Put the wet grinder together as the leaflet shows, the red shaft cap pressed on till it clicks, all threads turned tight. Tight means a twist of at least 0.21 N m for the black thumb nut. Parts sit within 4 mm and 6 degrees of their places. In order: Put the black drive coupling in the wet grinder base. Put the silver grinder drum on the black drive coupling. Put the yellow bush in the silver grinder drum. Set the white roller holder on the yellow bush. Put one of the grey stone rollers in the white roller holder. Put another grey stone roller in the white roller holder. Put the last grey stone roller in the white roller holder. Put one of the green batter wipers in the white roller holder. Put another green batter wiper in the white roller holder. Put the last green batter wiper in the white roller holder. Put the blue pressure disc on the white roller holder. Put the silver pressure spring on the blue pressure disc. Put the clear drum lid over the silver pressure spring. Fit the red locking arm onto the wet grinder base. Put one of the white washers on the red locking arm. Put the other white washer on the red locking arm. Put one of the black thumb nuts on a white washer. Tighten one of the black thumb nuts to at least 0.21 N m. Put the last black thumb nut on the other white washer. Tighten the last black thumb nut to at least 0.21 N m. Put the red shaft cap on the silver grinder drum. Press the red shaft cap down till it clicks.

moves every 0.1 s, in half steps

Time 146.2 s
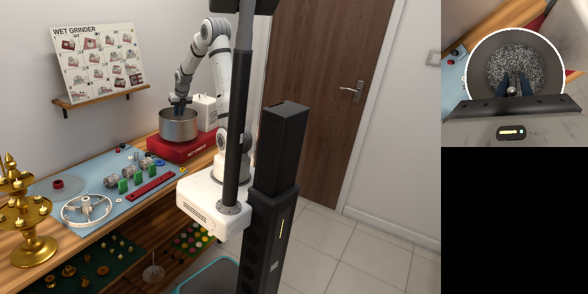C529 R454664633487595527591501542023e496547555

hold
R500472498
R500444500
R500418500
R500412498
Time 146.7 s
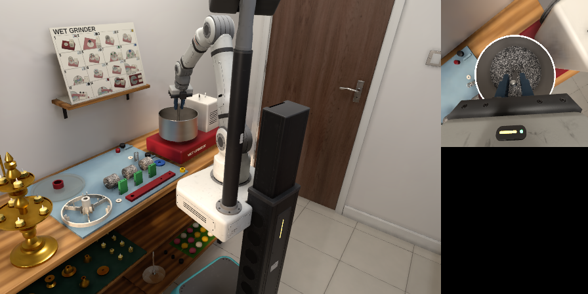C529 R454652633487595527591501542023e498545551

R501412496500502500500
R502422490500506500503
R503450472500514500500
R504482452498522498504
R508514432496532497500
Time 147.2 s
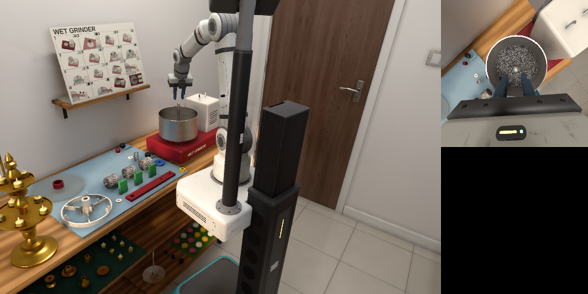C529 R455639626491596528595500532028e503541540

R510534420496538499500
R511546415496540499500
R511552413494540499505
R509558414494542501500
R510564419494542501500
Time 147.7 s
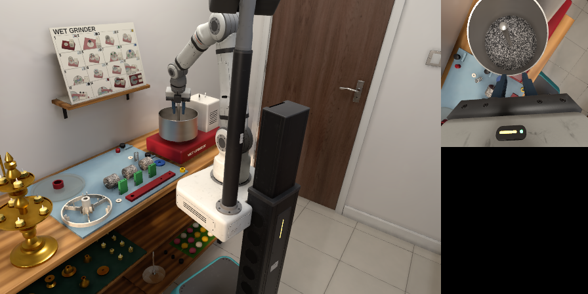C529 R457652605501597526600500497033e504539533

R511570425496542501500
R510574431496542501504
R509580439494542501500
R508584444494540501500
R509588447496540501500
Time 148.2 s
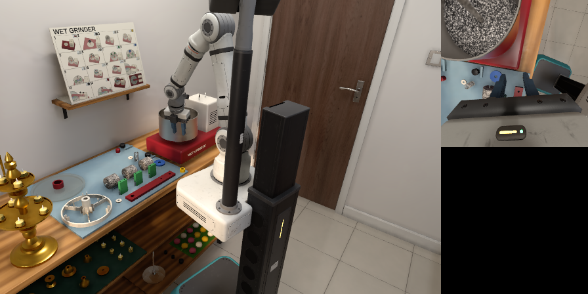C529 R460672589508598520593500462037e497541536

R509590449496542501500
R509590449496542501500
R509592451495542503500
R510590453497540504500
R511586459497538504500
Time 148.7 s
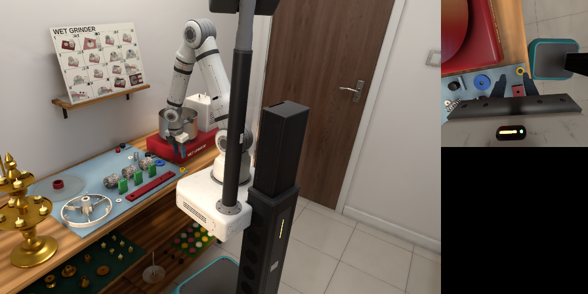C529 R462694577513598514574500432037e481549546

R507570469498530502500
R508552479498522502500
R504526489500512502500
R503510494
hold
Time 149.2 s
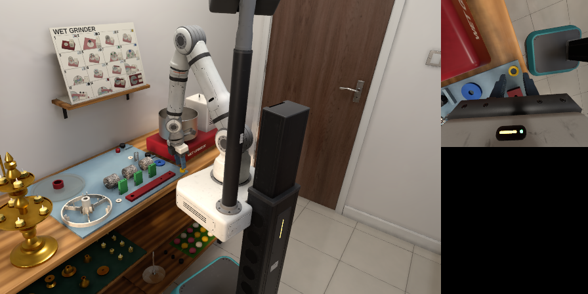C529 R464704573514598511564500423037e472555552

hold
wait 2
R500498502
hold
hold
R500500502
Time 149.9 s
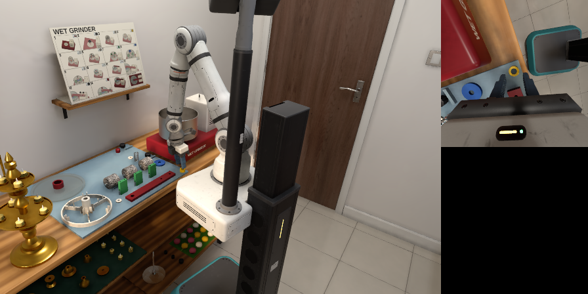C529 R464704573513598511564500423037e473555552

hold
hold
hold
R500510502
R501522504
R503532507
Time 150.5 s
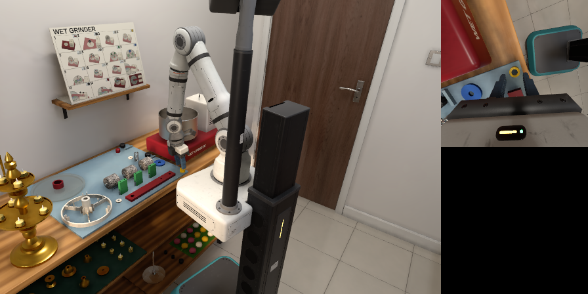C529 R463706574514598511564500423037e471557554

R503534507
R503530505
R504524503
hold
hold
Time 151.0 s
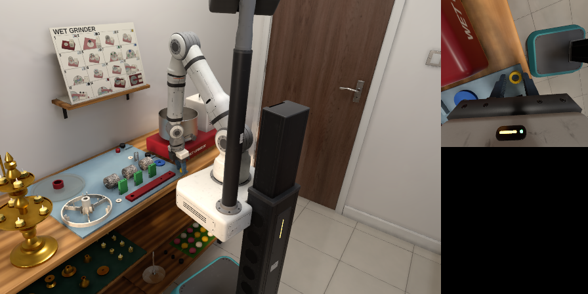C529 R464712575513598511564500423036e467562559

R500504500500500498464
hold
hold
R500504502
hold
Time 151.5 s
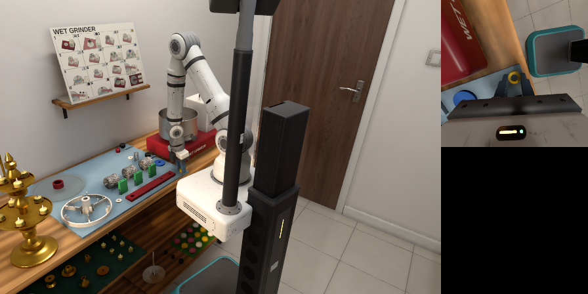C529 R464712574514598511564500423025e467562559

hold
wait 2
R499480504
R499452506
R498418510
R498398514
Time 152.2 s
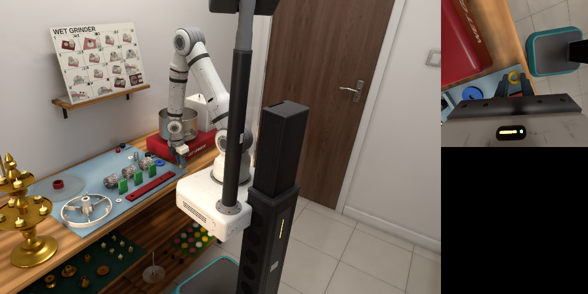C529 R464703576514598512564500423025e473555554

R496390526
R494392535
R492396543
R492398547
R491400553
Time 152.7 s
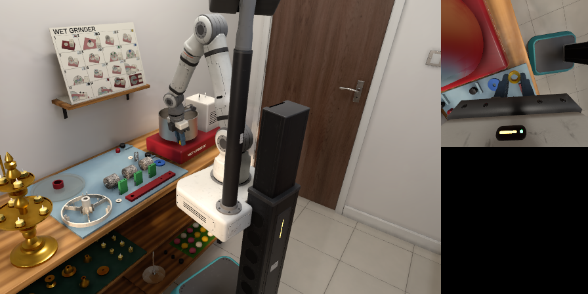C529 R462677584514598511564500423025e492543540

R490402557
R489408563
R488412569
R486420579
R485428587
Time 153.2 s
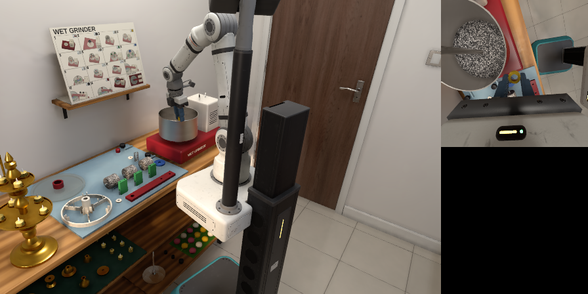C529 R459653601514598511564500423025e499541537

R484438593
R483446597
R484460595
R485474589
R488490571
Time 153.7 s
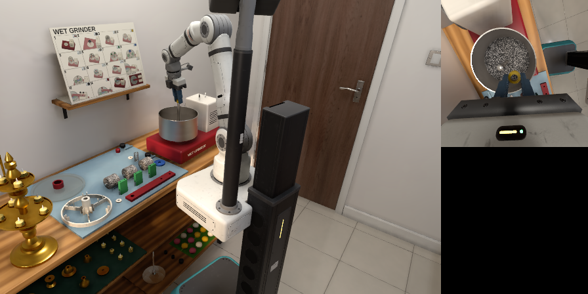C529 R455641624514598511564499423025e495545548

R491498551
R495502528
hold
hold
hold
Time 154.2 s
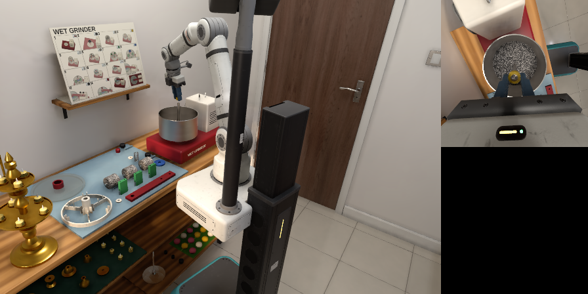C529 R454641631514598511564499423025e493547553

hold
R502510502
R501520504
R501526504
R500526502500500500506
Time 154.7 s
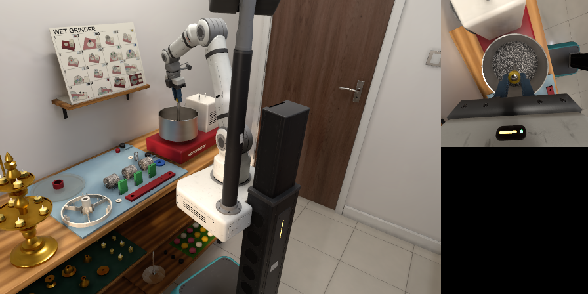C529 R454644632514598511564499423025e492548554

R500528498
R500534498500500498500
R500544500510500488500
R502548500518500477500
R500550500523500472500
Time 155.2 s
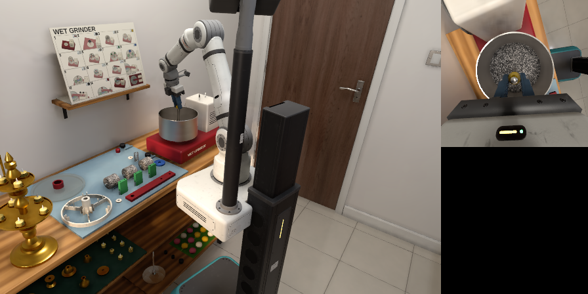C529 R454654631522596517564499423025e488550556

R500548500526500470500
R500550500526500470500
R498550500523500472500
R498558500515500482500
R498564500
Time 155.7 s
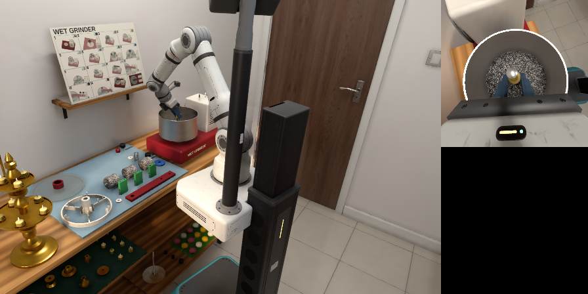C529 R454666632543583535563499423025e476557560

R498562498
R500552498
R500540500
R500530500
R500516500
